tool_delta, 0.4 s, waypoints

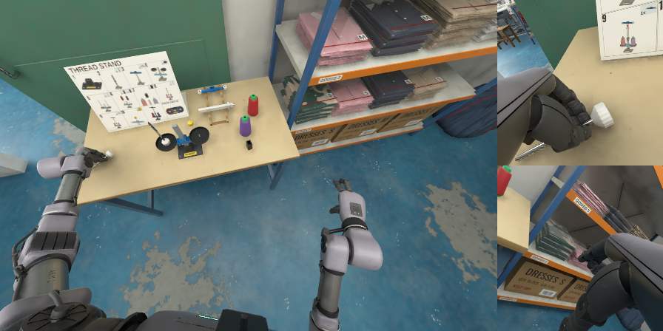R 326 620 140, 13 90 41, 19 -43 89, 96, tips 15 -12 123, 26 105 124, 5 106 125, -11 40 66, -27 38 59. L -700 721 350, 20 96 21, 72 0 -69, 3, tips 15 -38 124, 21 -56 125, 5 -55 125, -11 -40 61, -27 -38 56. Base. Head 9 67. Camera 739, 0 92 40, 100 0 0

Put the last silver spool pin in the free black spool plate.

R500500500t500500501i500500500m500500500r500500499l500500500 L507501483500500501497t502485494i499508497m500507497r500499497l500499497
